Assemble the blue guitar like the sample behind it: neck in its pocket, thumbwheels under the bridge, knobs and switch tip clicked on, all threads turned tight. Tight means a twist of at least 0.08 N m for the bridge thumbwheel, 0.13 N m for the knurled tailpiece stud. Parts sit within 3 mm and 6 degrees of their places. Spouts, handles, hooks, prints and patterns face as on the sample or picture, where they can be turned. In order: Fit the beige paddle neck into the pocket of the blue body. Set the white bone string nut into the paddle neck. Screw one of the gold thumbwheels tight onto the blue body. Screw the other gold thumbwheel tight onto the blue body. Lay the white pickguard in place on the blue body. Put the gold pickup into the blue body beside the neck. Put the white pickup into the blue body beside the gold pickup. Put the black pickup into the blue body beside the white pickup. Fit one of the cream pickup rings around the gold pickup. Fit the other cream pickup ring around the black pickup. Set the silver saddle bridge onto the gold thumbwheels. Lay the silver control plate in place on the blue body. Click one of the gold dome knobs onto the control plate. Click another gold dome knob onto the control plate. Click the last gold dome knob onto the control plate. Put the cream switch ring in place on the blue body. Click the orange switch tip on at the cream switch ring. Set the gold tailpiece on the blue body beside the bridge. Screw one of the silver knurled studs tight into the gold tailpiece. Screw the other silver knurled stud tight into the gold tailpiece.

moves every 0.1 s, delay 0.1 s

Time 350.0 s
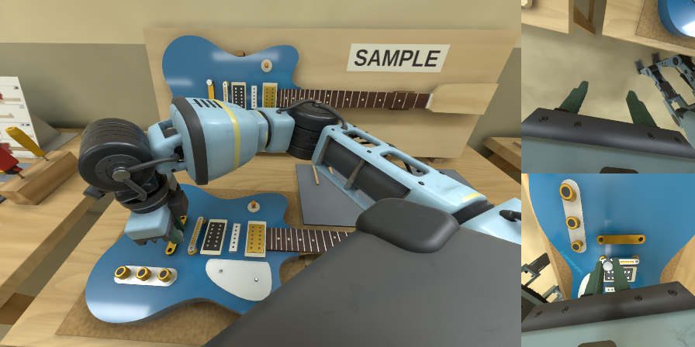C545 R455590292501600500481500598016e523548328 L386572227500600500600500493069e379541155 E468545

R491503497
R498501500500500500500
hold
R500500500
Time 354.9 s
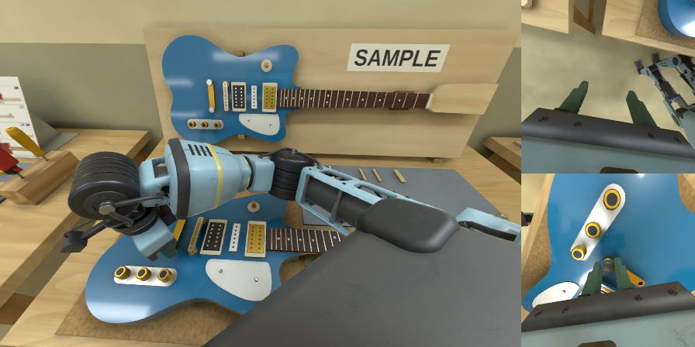C545 R449600290500600500427500568022e517570320 L386572227500600500600500493069e379541154 E468545

R500499500500476500500e503472511
R500500500500454500500e504453515
R500499500499443500500e504456511
R500499500499442500500
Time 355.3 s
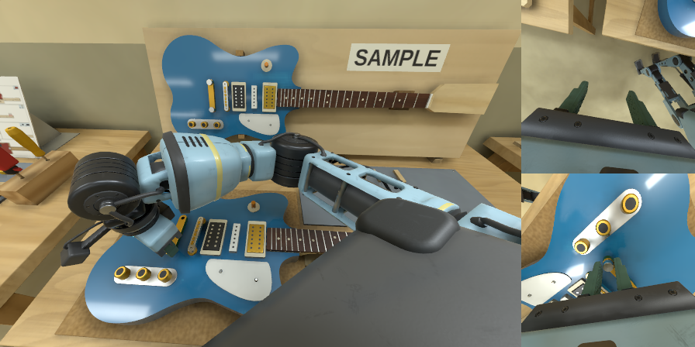C545 R449600290500600501404500528022e518555324 L386572227500600500600500493069e379541154 E468545

R500500500499442500500
R500500500500441500500
R500499500500441500500
R500500500500441500500
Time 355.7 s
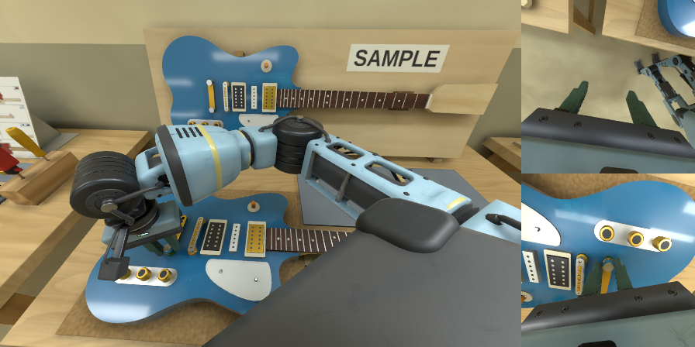C545 R449600290500600500411500454022e519553325 L386572227500600500600500493069e379541155 E468545

R500500500500442500500
R500500500500442500500
R500500500500441500500
R500500500499441500500
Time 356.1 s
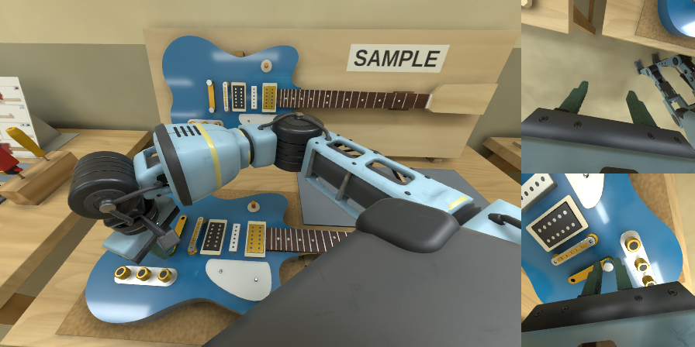C545 R449600290500600500479500402022e518552325 L386572227500600500600500493069e379541155 E468545

R500500500499441500500
R500500500500442501500
R500500500500442501500
R500500500500441500500
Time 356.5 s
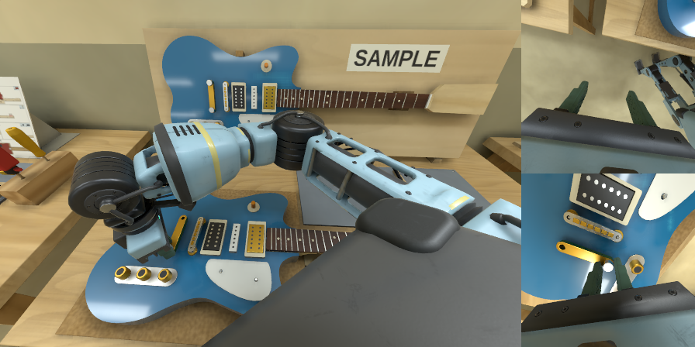C545 R449600290500600500563500422022e519551325 L386572227500600500600500493069e379541154 E468545

R500500500500441500500
R500500500499441500500
R500500500500441500500
R500500500500441500500
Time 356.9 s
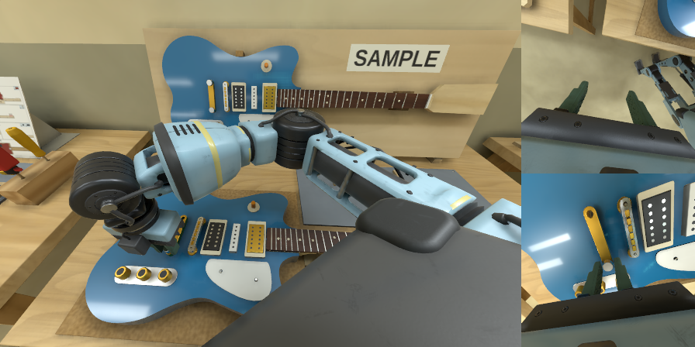C545 R449600290500600500600500499022e519550325 L386572227500600500600500493069e379541155 E468545

R500500500500442500500
R500500501500442500500
R500500500500442500500
R500500500500441500500
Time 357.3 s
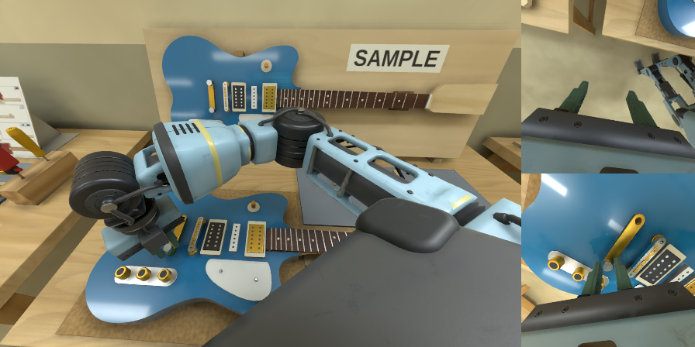C545 R449600290500600500564500576022e519549325 L386572227500600500600500493069e379541155 E468545

R500500500500441500500
R500500500500446500478
R500500500500466500500
R500500500500488500500
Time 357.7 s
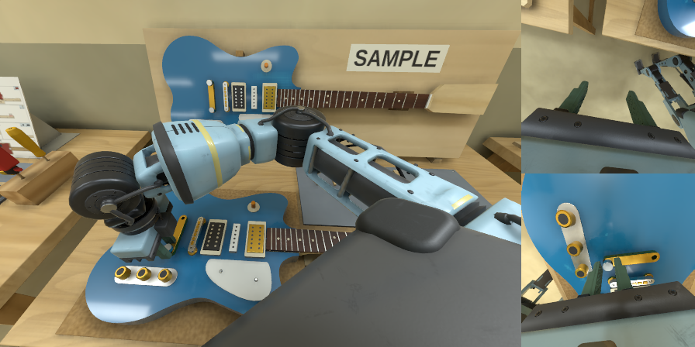C545 R449600290500600500484500599018e519549325 L386572227500600500600500493069e379541155 E468545

hold
R500500500500504500500
R500500500500525500500
R500500500500547500500
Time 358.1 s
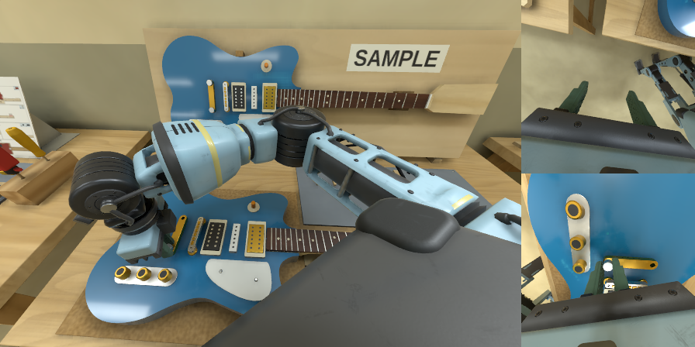C545 R449600290500600500476500597016e519549325 L386572227500600500600500493069e379541155 E468545

R500500500500557500500
R500500500500559500500
R500500500500559500500e499498500
R500500501500559500500
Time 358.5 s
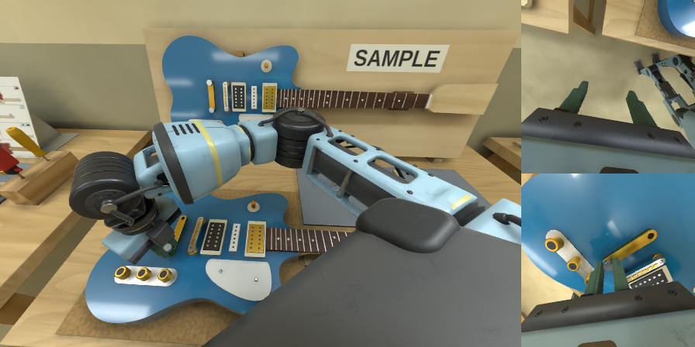C545 R449600290500600500551500586016e519550325 L386572227500600500600500493069e379541155 E468545

R500500501500559500500
R500500501500559500500
R500500501500560499500
R500500501500560499500
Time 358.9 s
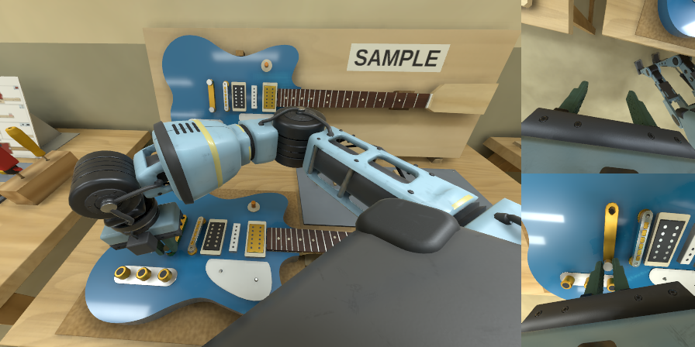C545 R449600290500600500599500514016e519549325 L386572227500600500600500493069e379541155 E468545

R500500501500559500500
R500500501501559500500
R501500501500560499500
R501500501500559499500
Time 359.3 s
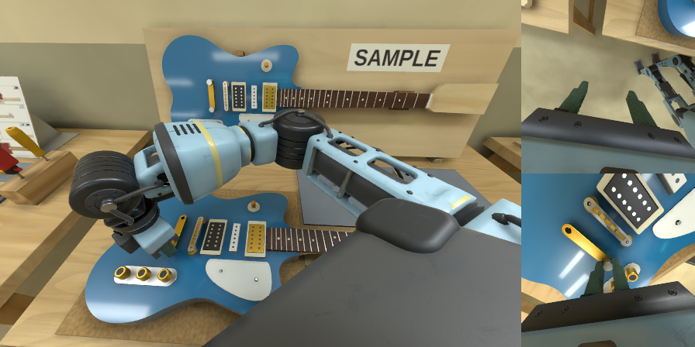C545 R449600290500600500573500432016e519550325 L386572227500600500600500493069e379541155 E468545

R501500501500559499500
R501500500500559499500
R501500500500559499500
R501500500500560499500
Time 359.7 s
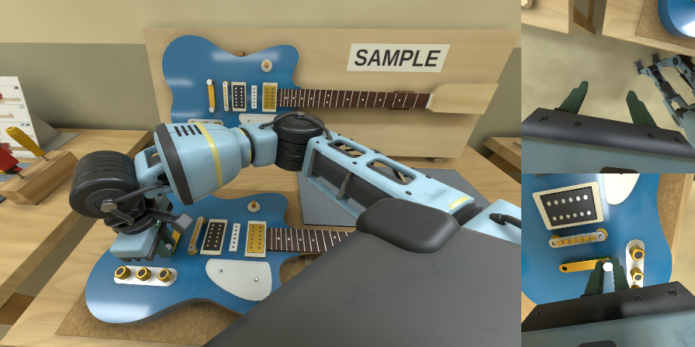C545 R449600290500600500493500400016e519552325 L386572227500600500600500493069e379541155 E468545

R501500500500560499500e500499500
R501500500500559499500
R501500500500559499500
R501500500500559499500
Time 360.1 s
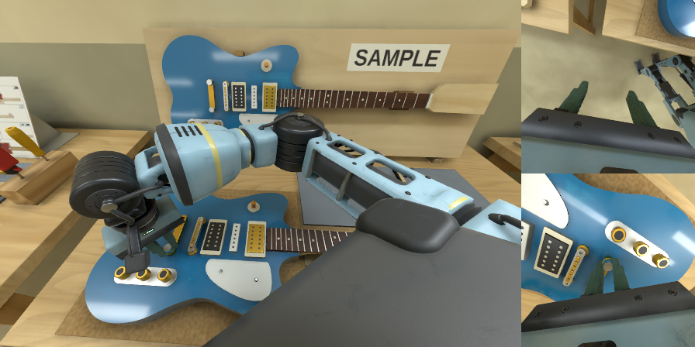C545 R449600290500600500418500443016e519552325 L386572227500600500600500493069e379541155 E468545

R500500500500559499500
R500500500500560499500
R500500500500559500500
R500500500500555500500
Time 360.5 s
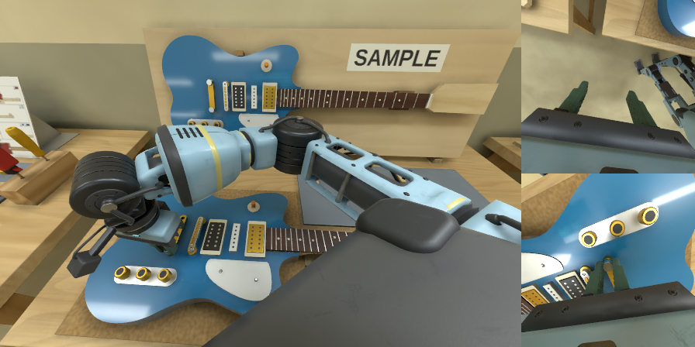C545 R449600290500600500404500528016e519554325 L386572227500600500600500493069e379541155 E468545

R500500500500535499500
hold
R500500500500502500500
hold
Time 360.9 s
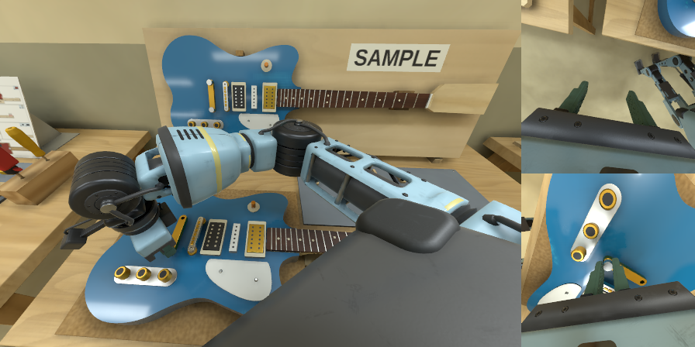C545 R449600290500600500431500573016e518555324 L386572227500600500600500493069e379541155 E468545

hold
R500500500500500500510
R500500500500500500506
hold
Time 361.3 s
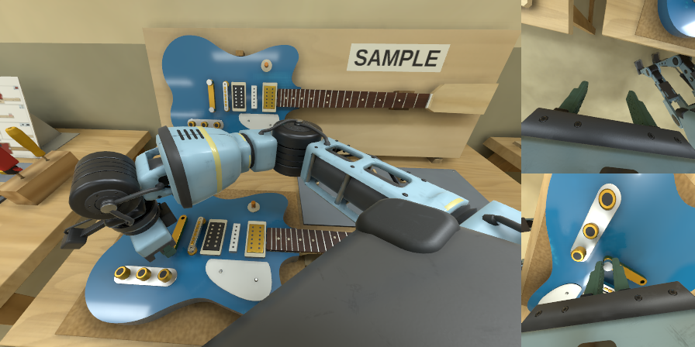C545 R449600290500600500432500573023e518555324 L386572227500600500600500493069e379541155 E468545

hold
R500500500500496500500
R500500500500476500500
R500500500500456500500
